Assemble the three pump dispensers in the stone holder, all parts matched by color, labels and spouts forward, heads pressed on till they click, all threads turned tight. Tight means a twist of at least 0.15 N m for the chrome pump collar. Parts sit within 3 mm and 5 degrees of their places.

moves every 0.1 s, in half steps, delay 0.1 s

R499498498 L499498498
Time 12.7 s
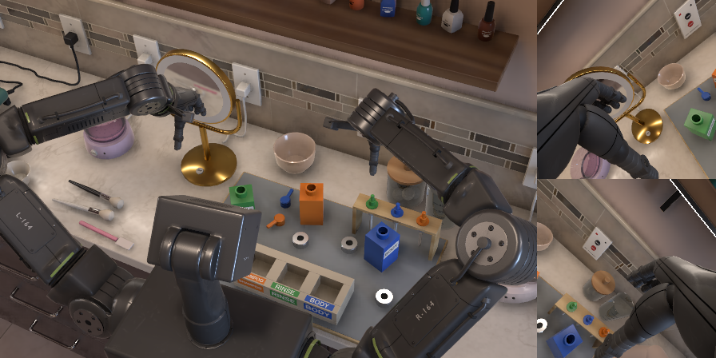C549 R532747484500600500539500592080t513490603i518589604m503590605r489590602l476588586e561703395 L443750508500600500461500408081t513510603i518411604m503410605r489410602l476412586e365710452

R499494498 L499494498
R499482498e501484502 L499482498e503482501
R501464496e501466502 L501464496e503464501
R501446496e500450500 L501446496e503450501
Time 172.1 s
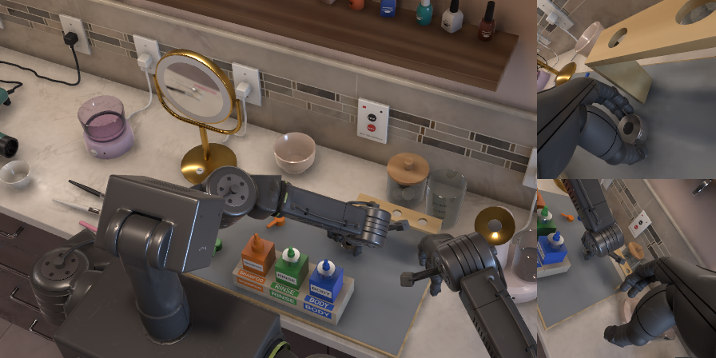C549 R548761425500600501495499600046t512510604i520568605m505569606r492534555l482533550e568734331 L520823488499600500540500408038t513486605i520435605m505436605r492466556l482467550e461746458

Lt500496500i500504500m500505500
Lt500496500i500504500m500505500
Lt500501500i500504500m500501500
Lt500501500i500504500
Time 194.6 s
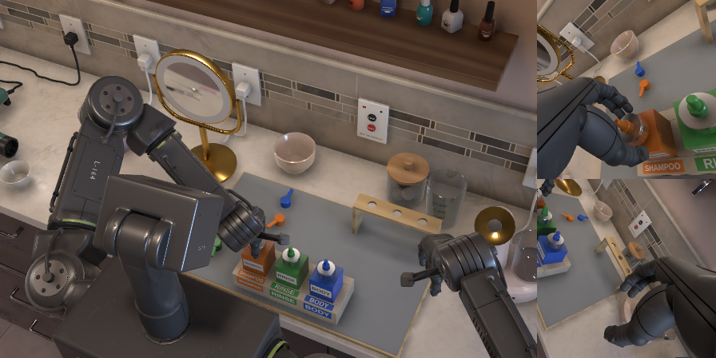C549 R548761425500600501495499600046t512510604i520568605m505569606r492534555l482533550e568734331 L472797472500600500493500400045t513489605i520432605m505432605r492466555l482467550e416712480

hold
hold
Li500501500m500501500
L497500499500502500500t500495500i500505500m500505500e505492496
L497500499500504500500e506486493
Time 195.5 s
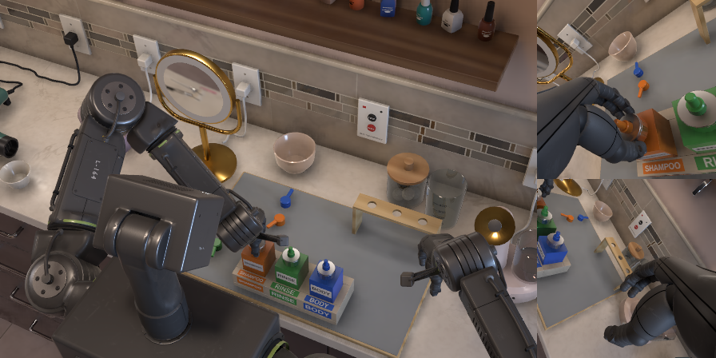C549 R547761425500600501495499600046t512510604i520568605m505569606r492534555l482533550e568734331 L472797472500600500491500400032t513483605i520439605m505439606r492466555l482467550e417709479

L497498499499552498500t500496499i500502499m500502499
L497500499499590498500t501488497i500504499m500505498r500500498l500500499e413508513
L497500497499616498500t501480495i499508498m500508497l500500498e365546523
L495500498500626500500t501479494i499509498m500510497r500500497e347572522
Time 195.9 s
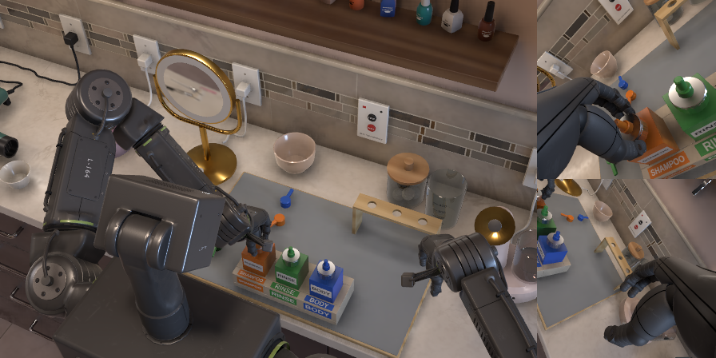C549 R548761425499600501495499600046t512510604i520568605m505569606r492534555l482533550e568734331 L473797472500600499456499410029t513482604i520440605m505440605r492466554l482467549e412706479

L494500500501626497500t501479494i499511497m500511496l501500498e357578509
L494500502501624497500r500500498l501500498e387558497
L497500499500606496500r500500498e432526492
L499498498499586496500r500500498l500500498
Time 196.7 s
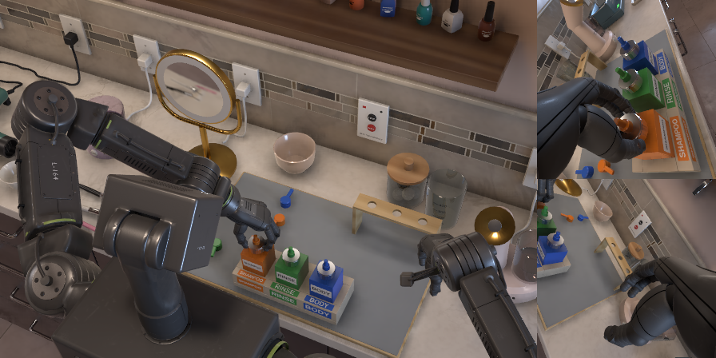C549 R547761425500600501495499600046t512510604i520568605m505569606r492534555l482533550e568734331 L472797472499600499400499509028t513481604i520441605m505441605r492466550l482467545e387713480

L497498499499574498500r500499498l500499499
L497498497497586499500
L497498497497604499500
L499500496499620498500e560554517
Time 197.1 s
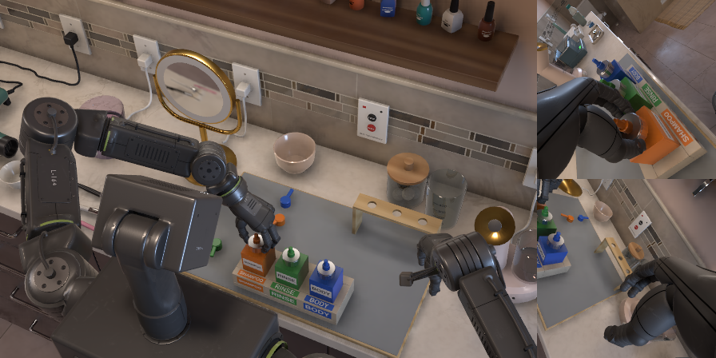C549 R547761425500600501495499600046t512510604i520568605m505569606r492534555l482533550e568734331 L472797472499600500415499553028t514481604i520441605m505441605r492466548l482466544e385724482

L500498496499626498500e586532516
L501498497499600498500r499499499l500499499
L499498498499558498500e552504505
L497500497500524500500
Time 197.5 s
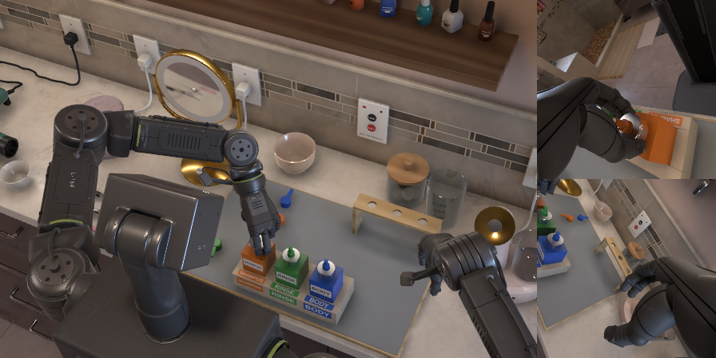C549 R548761425500600500495499600046t512510604i520568605m505569606r492534555l482533550e568734331 L473797472500600499467501594028t514481604i520441605m505441605r492465547l482465543e397732485

hold
hold
hold
L498498501500496500500t500481495i499510498m500509497r500499500
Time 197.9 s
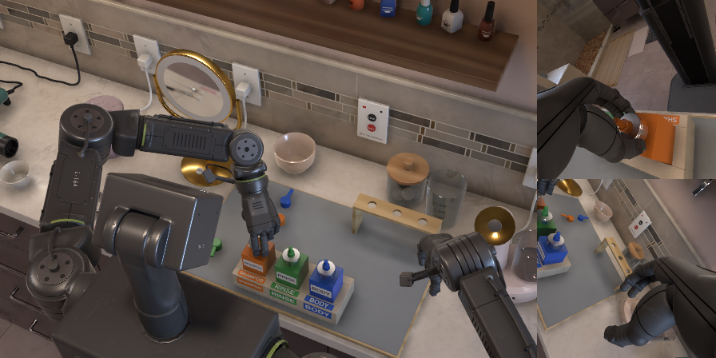C549 R547761425500600501495499600046t512510604i520568605m505569606r492534555l482533550e568733331 L472797472499600500473500596028t513481604i520441605m505441605r491465547l482465543e399732485

L497498499500494500500t500491498i499504499m500504499
L497498499500492500500t500501500i500499500m500499500r500501500
L497498499500486500500r500501500
L497500499502456499500t500501500i500498500m500499500
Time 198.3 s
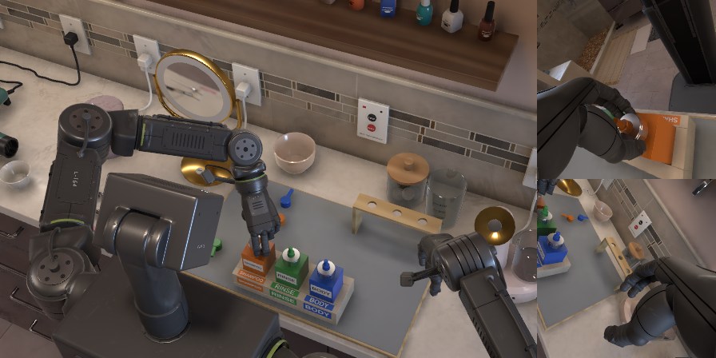C549 R547761425500600501495499600046t512510604i520568605m505569606r492534555l482533550e568733331 L472797472499600499469500595031t513483604i520440605m505439605r491465547l482465543e399732485

L497500499502422499500t500502500i500498500m500498500e443484492
L497498499500398500500t501503500i500496500m500496500
L497498499499390498500t500506500i500494500m500494500r500500501l500501503e440458485
L497498499499392498500t500505500r500501505
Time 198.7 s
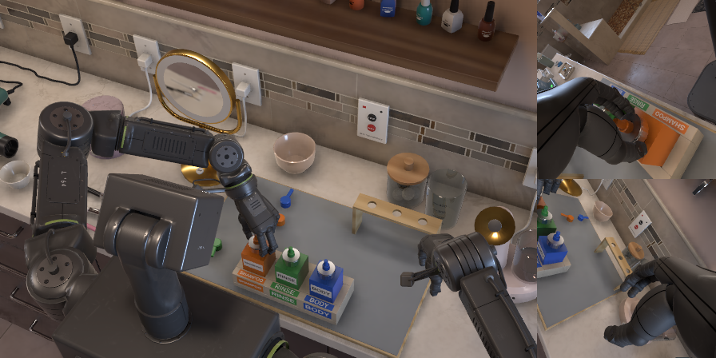C549 R547761425500600500495500600046t512510604i520568605m505569606r492534555l482533550e568734331 L472798472499600500430499571037t513485605i520436605m505436605r491465547l482465543e391729484

L497498499501396497500t499503500r500501504l501502505e478430483
L497498497499404498500l500500503e494440485
L499496492497412499500r500500504l500500501e486482493
L499498492497416499500r500500504l500500501e477530501
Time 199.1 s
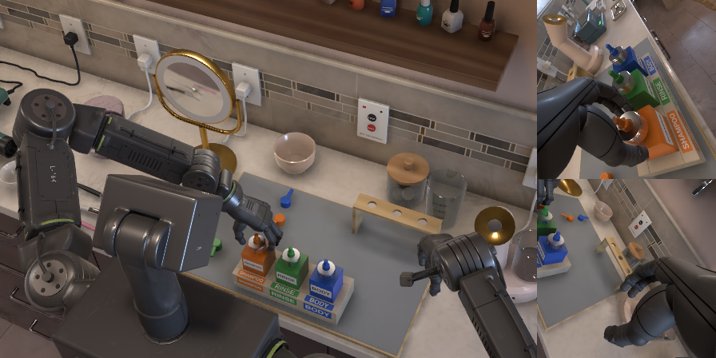C549 R547761425500600500495500600046t512510604i520568605m505569606r492534555l482533550e568734331 L472798472499600500401499517044t513489605i520433605m505433605r491466551l482466547e385718481

L499498498499408498500l500500501e481560505
L500498504503396497500
L501496504503388497500r500500501l500500501
L503496503503386497500e559530518
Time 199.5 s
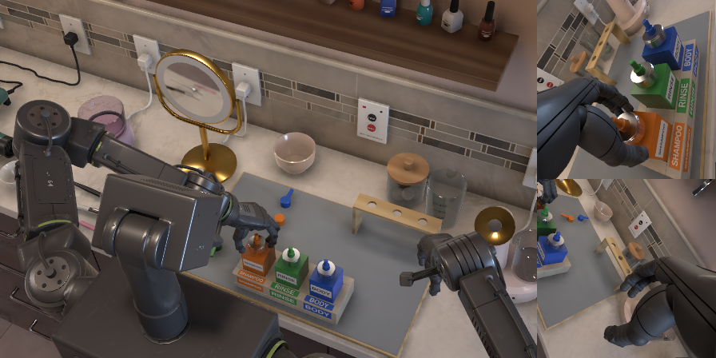C549 R547761425500600500495500600046t512510604i520568605m505569606r492534555l482533550e568734331 L472798471499600499408498461044t512489605i520432605m505433605r491466555l481466548e382725481

L502496499502386499500e595490518
L502498499502388499500l501500501e623456512
L499498498503388501500e647416496
L498500501503394501500e655396473
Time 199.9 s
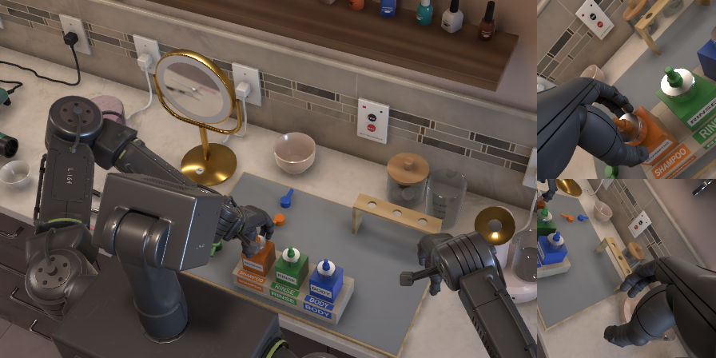C549 R547761425500600500495500600046t512510604i520568605m505569606r492534555l482533550e568733331 L473797472501600498454499411044t512489605i520432605m505433605r492466555l482466549e396726484

L496498501503424503500l500501500e615414470
L496496501503460503500
Ll500501500
hold
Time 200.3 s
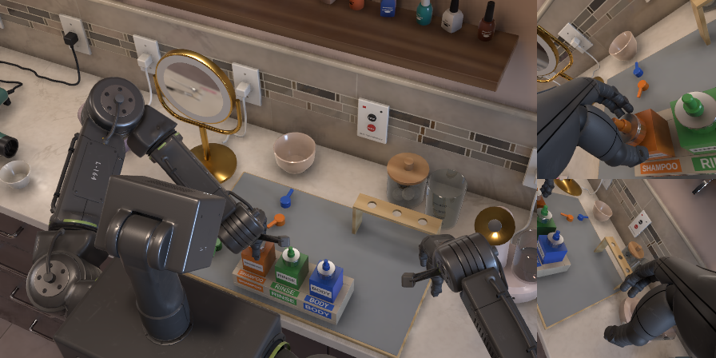C549 R548761425500600501495499600046t512510604i520568605m505569606r492534555l482533550e568734331 L473797472501600500493500400044t512489605i520432605m505433605r492466556l482467550e416712481

hold
hold
hold
L497500499500502500500t500495500i500505500m500505500e503492497
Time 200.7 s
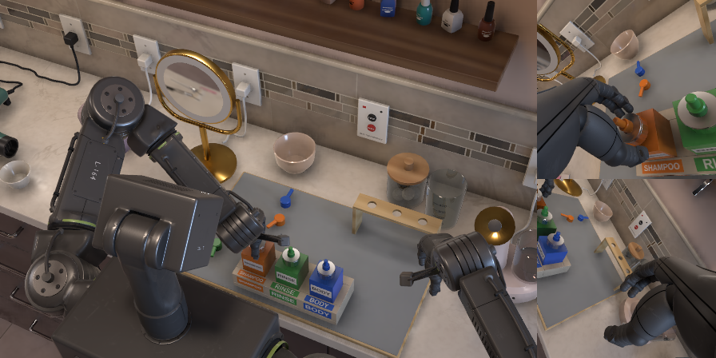C549 R547761425500600500495499600046t512510604i520568605m505569606r492534555l482533550e568734331 L472797472500600500494500400044t512489605i520432605m505433605r492466556l482467550e417712480

L497500499500504500500e503486497
Lt500495500i500505500m500505500e506480493
L497498499500506500500t500495500i500505500m500505500e507480491
L497498499500508500500t500496500i500505500m500505500e503478492
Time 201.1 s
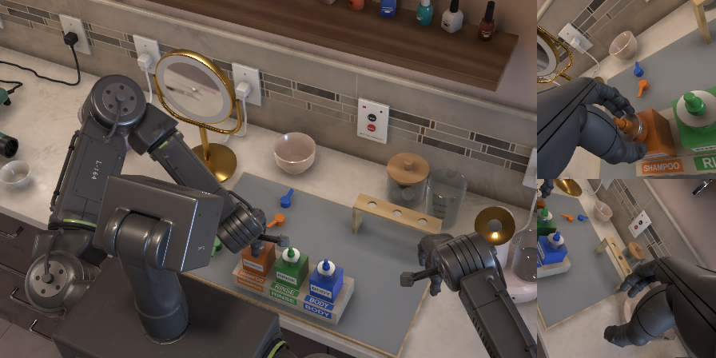C549 R547761425500600501495499600046t512510604i520568605m505569606r492534555l482533550e568734331 L472797472500600500492500400034t513485605i520438605m505438605r492466556l482467550e417710479

L497498499500518500500t500496500i500506500m500506500e497478493
L497498499500548500500t500499500i500501500m500501500
L497500499499582498500t500491498i499504499m500504498r500500499
L495500498499604498500t501483496i499507498m500507497r500500497l501500498e385526520
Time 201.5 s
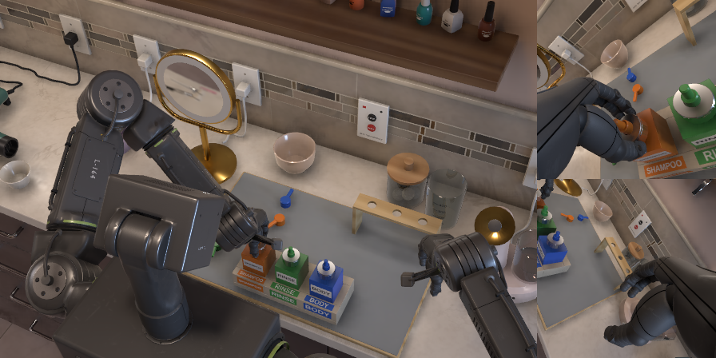C549 R548761425500600501495499600046t512510604i520568605m505569606r492534555l482533550e568734331 L473797472500600500474500404031t513484605i520441606m505440606r492466556l482467550e416706478

L495500498500612500500t502478494i499510497m500510496e362554522
L496500500500614500500t501479494e362568516
L496500501499614498500t501479494i498511497m500511496r500500498l501500498e383556503
L496500500499614498500r500500498e416530494
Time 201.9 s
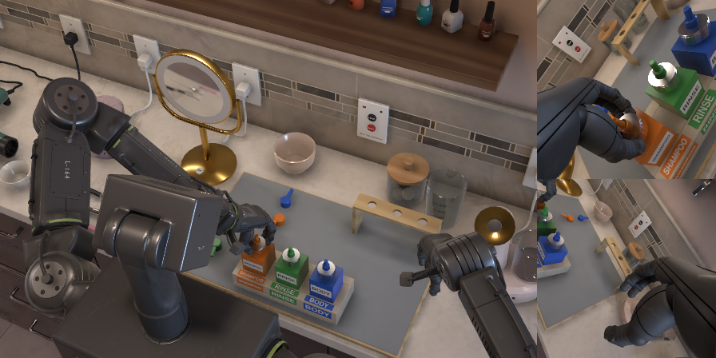C549 R547761425500600501495499600046t512510604i520568605m505569606r492534555l482533550e568734331 L472798472499600499419499441028t513481604i521441605m505441605r492466553l482467548e396713481

L497500497499612498500r500500498l500500498e472486489
L499498498499596496500e518444486
L501498504499576496500r500500498l500500498e533450491
L502498506500562496500
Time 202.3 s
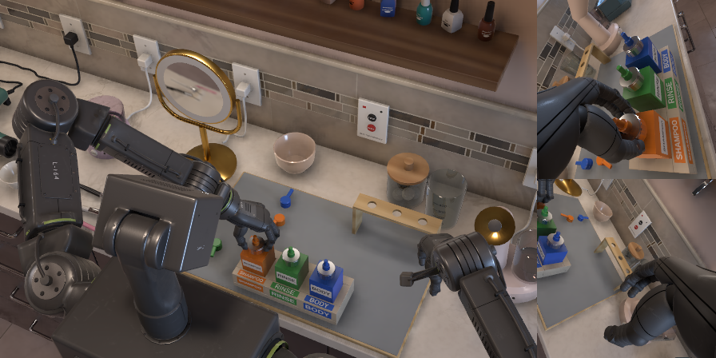C549 R547761425500600501495499600046t512510604i520568605m505569606r492534555l482533550e568734331 L472798471498600499400499502028t512481604i520442605m506441605r492467551l482467546e388712480

L501500504501562497500e478566515
L497500499500580500500m499511497r500499498l500499499
L496498500499594498500
L497498497497586497500
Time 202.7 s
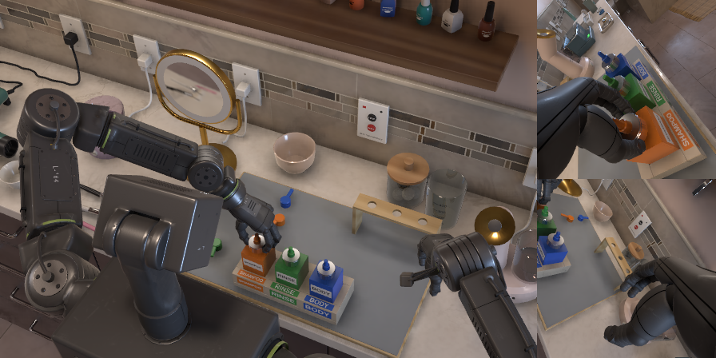C549 R547761425500600501495499600046t512510604i520568605m505569606r492534555l482533550e568734331 L472798472498600500410498543028t513481604i520441605m505441605r492466549l482467544e387719481

L499498498499570496500e528540511
L499498498499558498500
L499498496500554500500
L499498496500552500500t498479494r500499499l500499499
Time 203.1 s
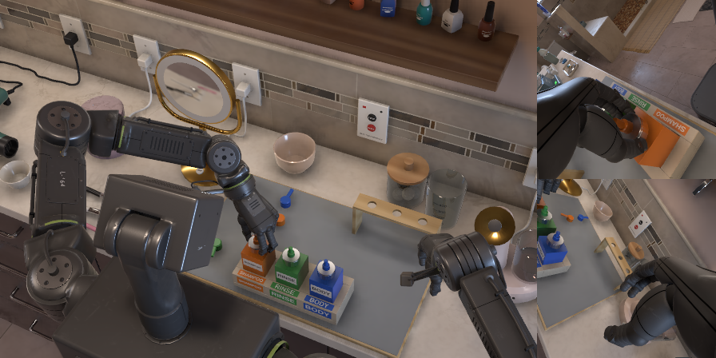C549 R547761425500600500495500600046t512510604i520568605m505569606r492534555l482533550e568734331 L472798472500600499436500577028t516482604i519441605m504442605r492466548l482466544e390728484

L499498498500550500500
L497500499500540500500t494478494m501509497
L497498499500528500500
L497498499500496500500t491479493r499499500
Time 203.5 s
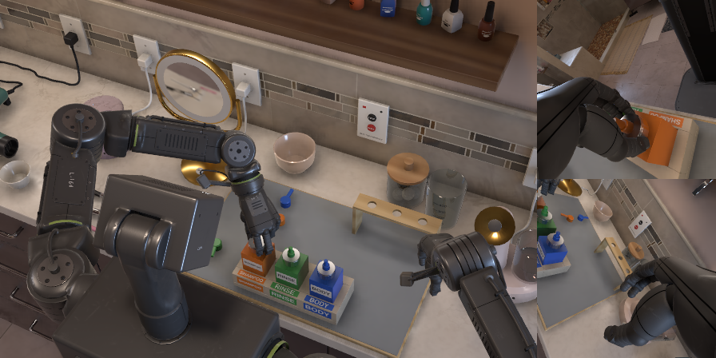C549 R547761425500600500495499600046t512510604i520568605m505569606r492534555l482533550e568734331 L472798472499600499459500591027t518481605i519441605m504442605r492465547l482465543e396731485

hold
hold
Lt491479493i500511497
hold
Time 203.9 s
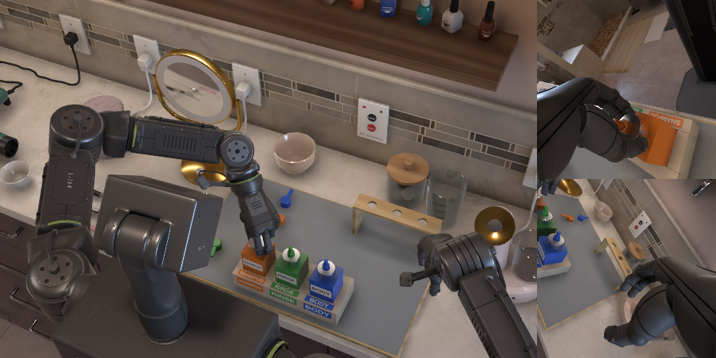C549 R547761425500600501495499600046t512510604i520568605m505569606r492534555l482533550e568734331 L472798472499600499455500590027t516481604i520441605m505442605r491464547l482465543e395732485

Lt494484496i500509498m501508497
L499498498500500500500t497494499i499503500m500503499
L499498498500498500500t500501500i499499500m500499500
Li499498500
L497494499t499501500i499498500m500498500
L497478499t499502500i500498500m500498500
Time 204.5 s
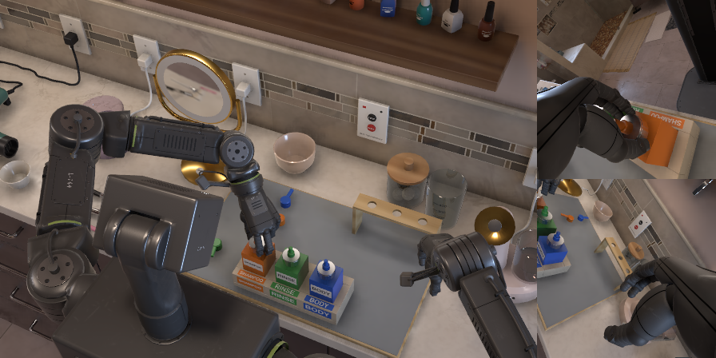C549 R547761425500600501495499600046t512510604i520568605m505569606r492534555l482533550e568734331 L472798472499600499454500589031t517483605i520440605m505440606r491464547l482465543e395732485

L497460499t499505500i500495500m500494500r500500501l500500501
L501440513500494500500t498507500i500493500m500492500l500500502e497470497
L506432532500486500500t497505500r500502505l500501502e499466496
L517452564500476500500m501497500r500501503l501502505e508480499
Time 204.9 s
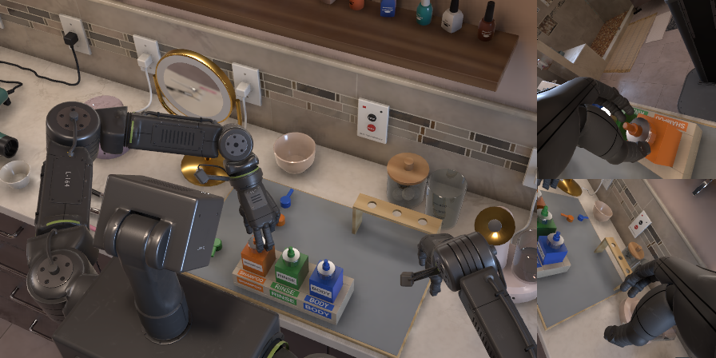C549 R547761425500600500495499600046t512510604i520568605m505569606r492534555l482533550e568734331 L473792472499600499454500589040t516487605i520435605m505434606r491464548l481465544e394729484

L526480593502468499500t498501500l500501503e522496502
L531514610502462499500r500500502l500500503e532514505
L531536612502460499500t499500500
L528560603502458499500
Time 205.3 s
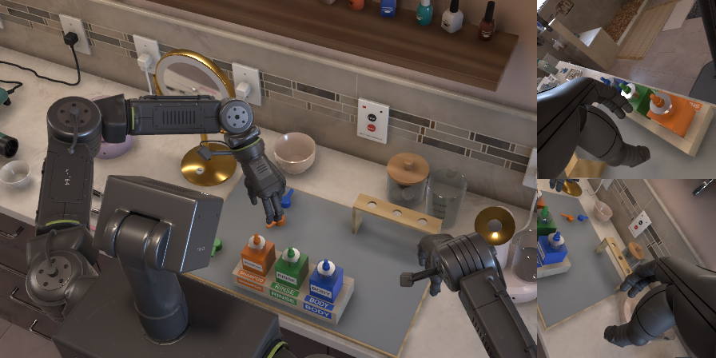C549 R547761425500600501495499600046t512510604i520568605m505569606r492534555l482533550e568734331 L477786487500600499439500579046t513490605i520432605m505431606r491465552l481467548e397727484

L524580589502458499500r500500502l501500501
L518592568504462499500e533554502
L512594547504464499500e523546499
L506582526504472499500r500500501l500500501
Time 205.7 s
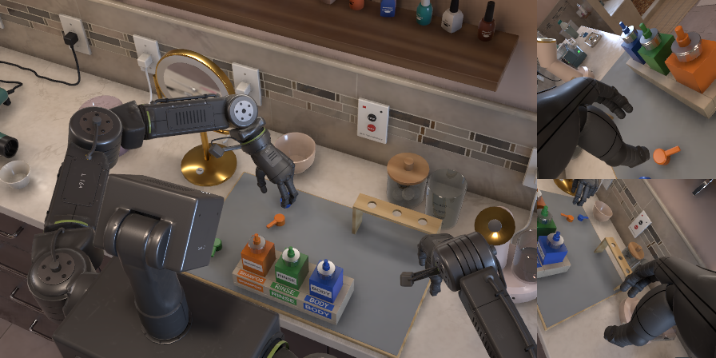C549 R547761425500600501495499600046t512510604i520568605m505569606r492534555l482533550e568734331 L482799503500600499421500562046t513490605i520432605m506431606r491466554l482467549e403735485

L500566511502478499500
L499540503
L497518499502494499500
Ll501501500
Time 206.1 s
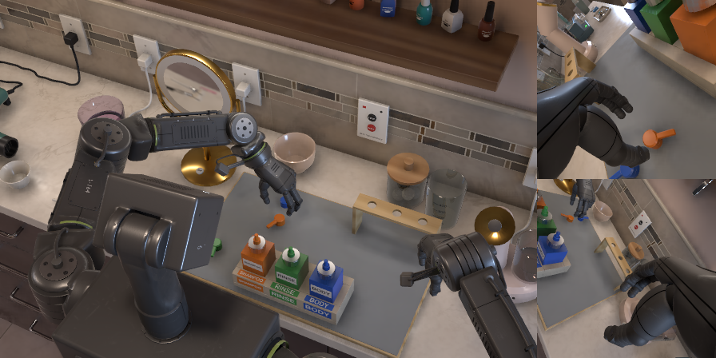C549 R547761425500600501495499600046t512510604i520568605m505569606r492534555l482533550e568734331 L483811507500600500413500550046t513490605i520432605m506431606r491466555l482467550e405741485

hold
hold
L497522499t500495500i500505500m500505500
L496542501500498500500i500502500m500503499
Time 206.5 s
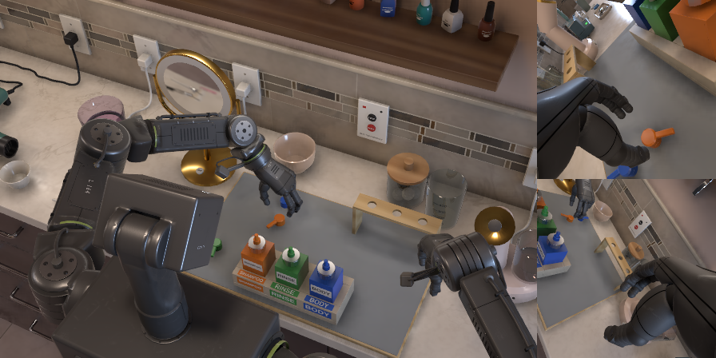C549 R547761425500600501495499600046t512510604i520568605m505569606r492534555l482533550e568734331 L483812507500600500413500549046t513490605i520432605m506431606r491466555l482468550e405741485

L498554501t500498500
L498550501t500497500i500502500m500502500
L497534499t500490498i500506499m500506499r500500499l500499499
Lt500497500i500502500m500501500r500500501l500499500
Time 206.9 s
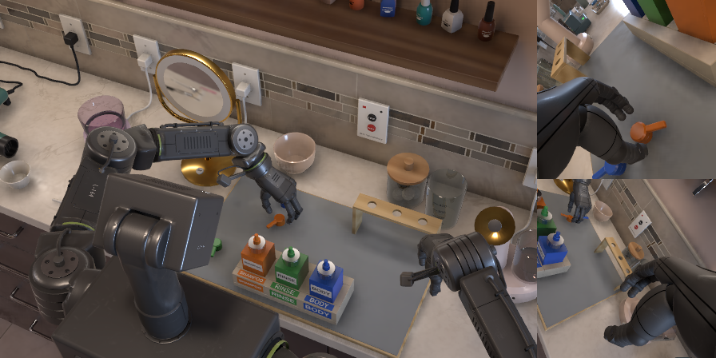C549 R547761425500600500495499600046t512510604i520568605m505569606r492534555l482533550e568734331 L483820507500600500413500549039t513486605i520434605m505435605r491466555l482468550e407747484

Lt500501500
Lm500498501l500500501
hold
hold
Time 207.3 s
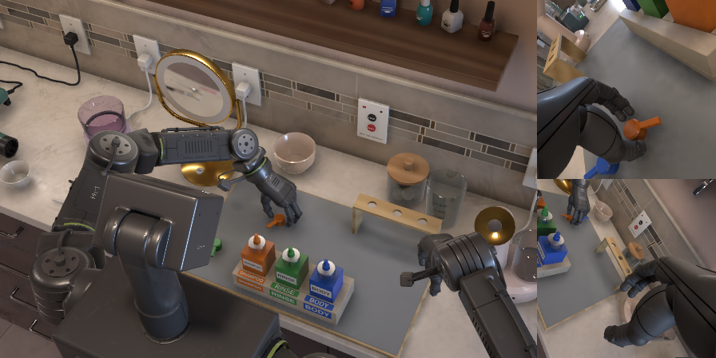C549 R547761425500600501495499600046t512510604i520568605m505569606r492534555l482533550e568734331 L483822507500600500413500549035t513484604i520437605m506436605r491466556l482467550e407748484

hold
L497498499
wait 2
L497498499t500495500i500505500m500506500
hold
Lt500495500i500505500m500506500
Lt500496500i500506500m500506500
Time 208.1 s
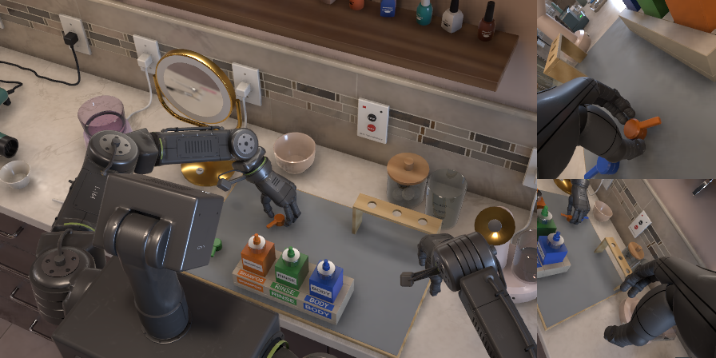C549 R547761425500600501495499600046t512510604i520568605m505569606r492534555l482533550e568734331 L483822507500600500413500549027t513481604i520441605m505441606r491466556l482467550e407748484

Lt500496500i500506500m500506500
Lt500496500i500506500m500506500
Lt500501500i500501500m500506500
Lt500496499i500502499m500502499r500500499l500500499
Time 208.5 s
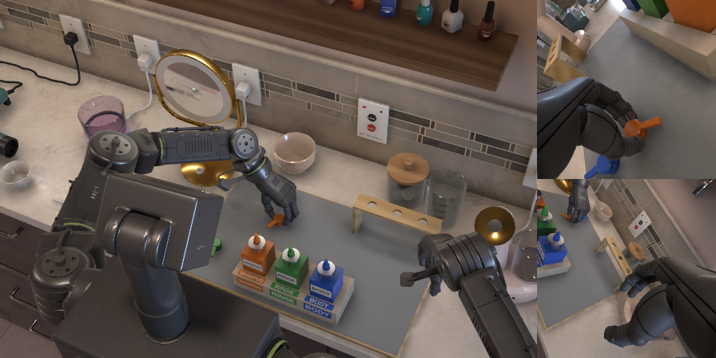C549 R547761425500600501495499600046t512510604i520568605m505569606r492534555l482533550e568734331 L483822507500600500413500548020t513479605i520446606m506447606r491466556l482467550e407748484

Lt500490498i500504499m500503498r500500498l500500498
Li500504499m500502498l501500498
L497488499t500489498i499505499m499504498r500500498l501500498
L497466499500498500500i499506498m499505498r500500498l501500498e495474504
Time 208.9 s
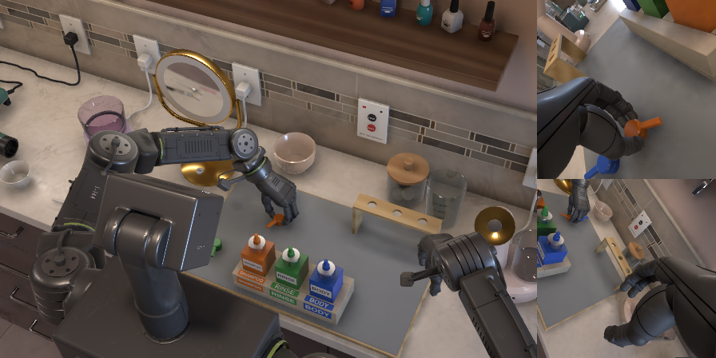C549 R547761425500600501495499600046t512510604i520568605m505569606r492534555l482533550e568734331 L483822507500600500413500548018t513477605i520446606m506447606r491466554l482467549e407748484

L496438495500492500500r500500498
L494410491500486500500t501490497r500500498l500500498
L492390480500480500500t502489497m500505498r500500498l500500498
L489380466500478500500t502488497m500506498r500500498e450412498
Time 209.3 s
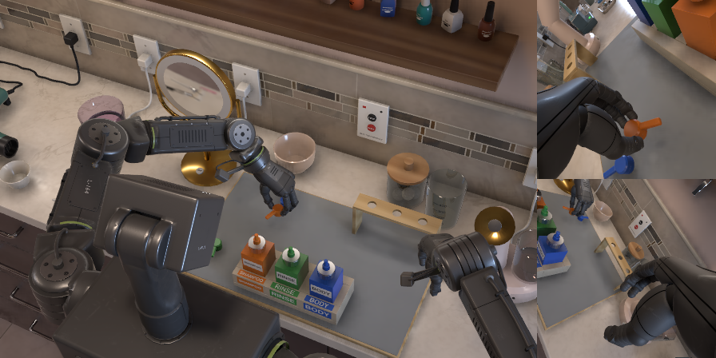C549 R548761425500600500495500600046t512510604i520568605m505569606r492534555l482533550e568734331 L482810507500600500410500544018t512477605i520447605m505448605r492466552l482467546e403741485

L484380448498476501500t502487496i499507498r500500498l500500498e447402491
L477388432498476501500r500500498
L472404412498476501500r500499498l500499498
L468422397497478499500
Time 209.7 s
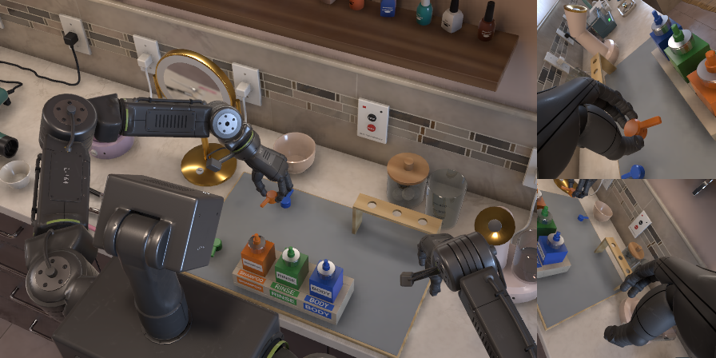C549 R547761425500600500495500600046t512510604i520568605m505569606r492534555l482533550e568734331 L480790498500600501405499530017t513477604i520447605m505448606r492466549l482467544e393724484

L467444388497478499500e443438471
L467468388498480501500e450464477
L471492406498482501500t501488497r500499499l500499499e462490485
L480514433498488501500e475514497
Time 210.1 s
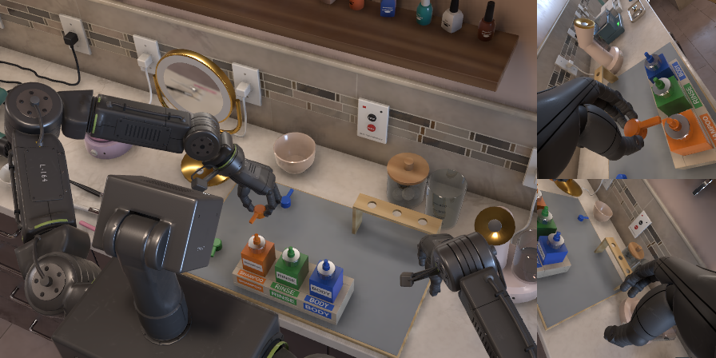C549 R547761425500600501495499600046t512510604i520568605m505569606r492534555l482533550e568734331 L474781479500600501401500517017t513477604i520447605m505448606r492465548l482466543e383712479

L487520462498492501500e488520503
hold
L497506493
hold
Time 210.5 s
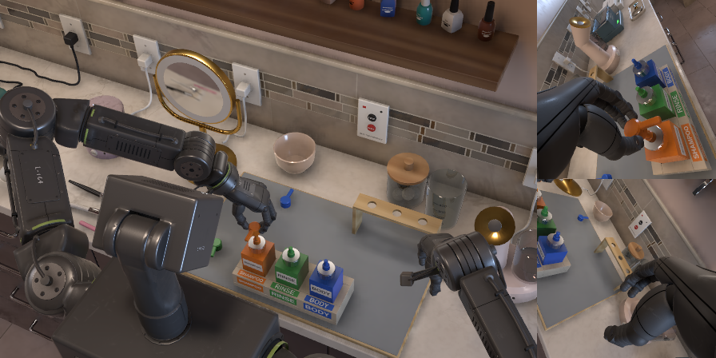C549 R547761425500600500495500600046t512510604i520568605m505569606r492534555l482533550e568734331 L472784472500600500401500512017t513477604i520447605m505448606r492464547l482465542e379714478

hold
hold
L498500501499502498500
L501502502499504498500
L501504502499506498500
